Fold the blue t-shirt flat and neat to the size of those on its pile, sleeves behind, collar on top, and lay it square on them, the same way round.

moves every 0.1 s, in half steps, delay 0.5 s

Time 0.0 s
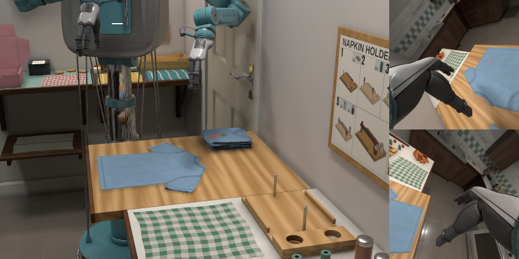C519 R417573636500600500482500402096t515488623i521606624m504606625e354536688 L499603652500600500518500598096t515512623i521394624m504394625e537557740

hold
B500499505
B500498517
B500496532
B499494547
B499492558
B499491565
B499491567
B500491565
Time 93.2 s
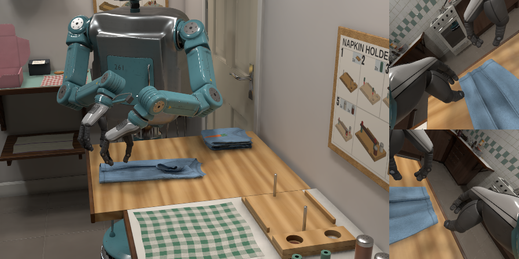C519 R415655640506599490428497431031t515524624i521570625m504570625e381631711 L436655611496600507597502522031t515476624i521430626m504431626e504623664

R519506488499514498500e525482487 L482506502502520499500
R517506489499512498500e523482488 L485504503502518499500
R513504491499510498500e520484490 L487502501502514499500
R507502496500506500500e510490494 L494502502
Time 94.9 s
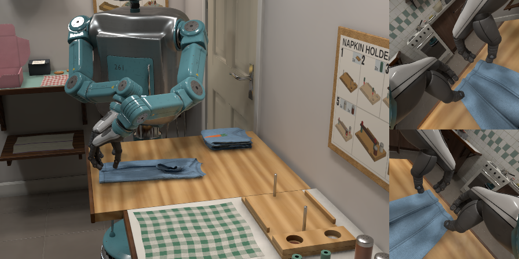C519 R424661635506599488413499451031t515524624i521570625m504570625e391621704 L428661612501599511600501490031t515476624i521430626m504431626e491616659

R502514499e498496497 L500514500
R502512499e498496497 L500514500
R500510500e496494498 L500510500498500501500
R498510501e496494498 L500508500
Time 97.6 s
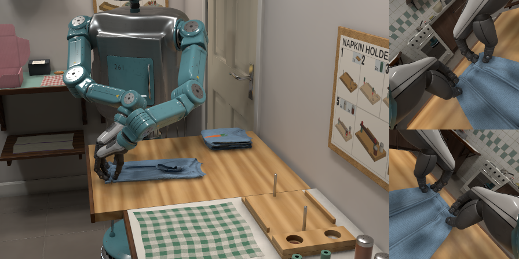C519 R427670635504599486412497452010t515534624i521558625m504560625e391615699 L430670612498599510599503490009t515466624i521442626m504442625e492619661

R503508501t501516495i499488496m500494498 Lt502477492i498516494m500507497
Rt503528488i498480491m500489496 Lt504466484i497523489m501512495
Rt504537480i497473486m500486494 Lt505463481i496526487m501512494
Rt504537481 Lm500512494
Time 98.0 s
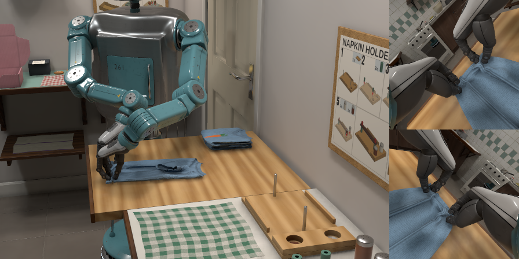C519 R428670635504599486412497452004t515536625i521553626m505557626e392615699 L431669612498599510599503490003t515464625i521447626m504446626e493620661

Lm500512494
hold
hold
R503500501 L506502501t504463481
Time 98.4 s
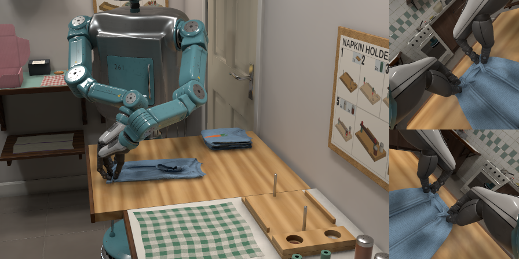C519 R428670635504599486412497452000t516537625i521552626m504553624e392615699 L431670612498599510599503490000t515463625i521448626m505447625e493620662

R503494501502498499500e491490494 L506496501501498497500
R506486501501496497500e489484490 L506490501
R504480500499496498500e487484491 L506482501499498498500
R506478501499496498500e491488494 L507478503499496498500
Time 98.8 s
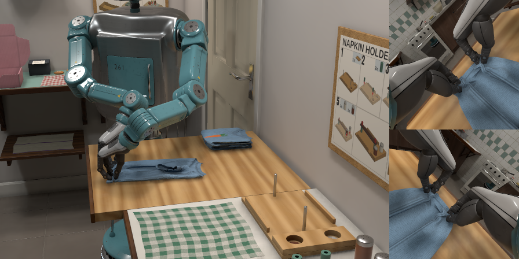C519 R428670635504599486412497452000t515538625i521552626m503553624e392615699 L431670612498599510599503490000t516463625i522448626m506448625e493620662

R506478501501496497500t505536481m501493497e491490494 L507478503499496498500
R506478501501496497500e491488494 L506478501
R506480501e493484493 L506480501499498498500
R503482501500498500500i496473486e493484493 L504482500
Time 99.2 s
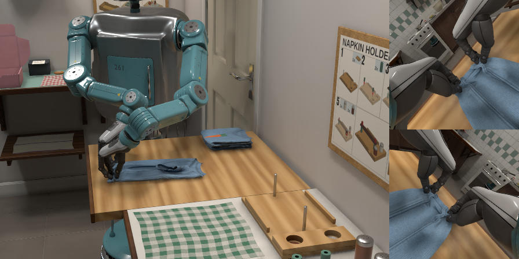C519 R429668635506599487413498450000t515539625i521552626m503549623e390612698 L432668612499599510600502492000t516463625i522448626m506448625e495620662

R504484500501496497500e493486493 L503486501499498498500
Re495492496 L501490502500498500500
R500498500500500500500
hold
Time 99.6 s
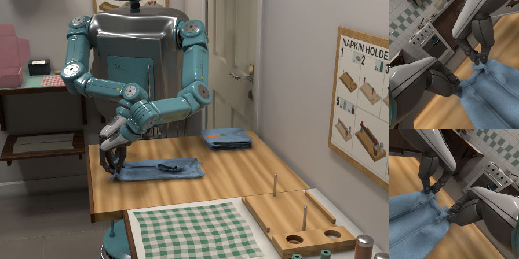C519 R430663636507599487415499448000t515539625i521552626m503548623e388610696 L434663613500600509600501494000t516463625i522448626m506448625e497620662

R500500500
hold
R503498501 L502498499
R506492501500498500500 L506490501500498500500
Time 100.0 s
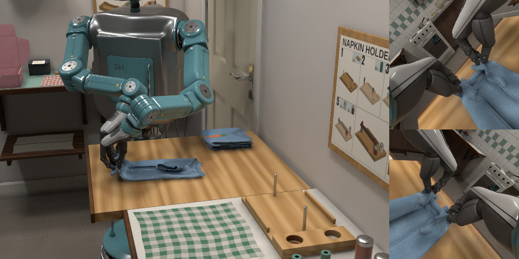C519 R431661636509599487415501447000t515539625i522552626m503548623e387608696 L434661613500600509600500495000t516463625i522448626m506448625e499620662

R509484503500496500500 L510484501
R514480503499494498500 L514482503499496498500
R517478504499494498500 L517478504497494499500
R518478503500494500500 L517478504498494501500
R521478503500492500500 L521478503500496500500
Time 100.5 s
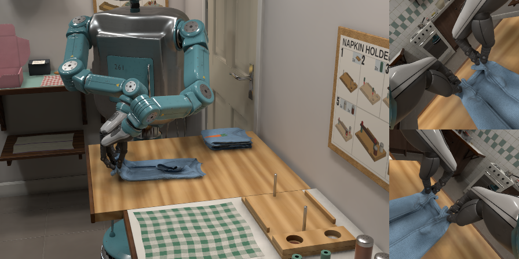C519 R431660636508599487415500447000t515539625i523552626m503548623e388608696 L435660613500600509600500495000t516463625i522448626m506448625e499620662

R524480504499492498500 L522480505500496500500
R525480505499492498500e506484494 L524482504498494501500
R527482504497492499500e506476491 L525482505498494501500
R527484504497492499500e507476493 L527484504499494498500
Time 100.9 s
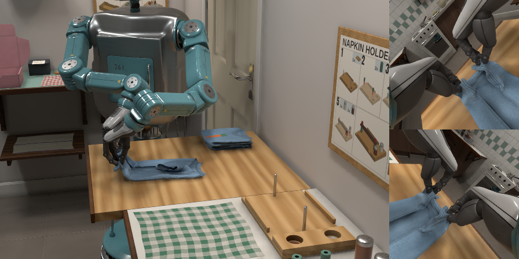C519 R434656636509599487417500444000t515539625i523552626m503548623e388606695 L438656613500600507600500499000t515463625i522448626m506448625e503620662

R528486506498492497500e507484496 L527486504499494498500
R528488506498492497500 L527488504
R527490504499492498500 L527490504500496500500
R525492503499494498500 L525492503500496500500
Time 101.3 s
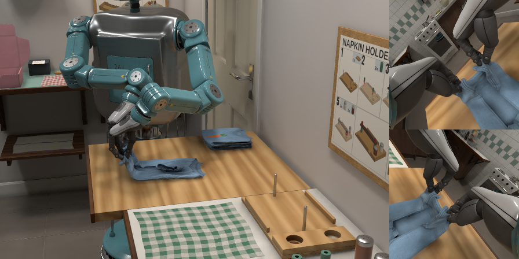C519 R439651637511598486421500439000t515539625i523552626m503548623e390603694 L442652614499600506600500503000t515463625i522448626m506448625e509621663

R523494502499494498500 L521494503500496500500
R517498504 L516496502500496500500
hold
hold
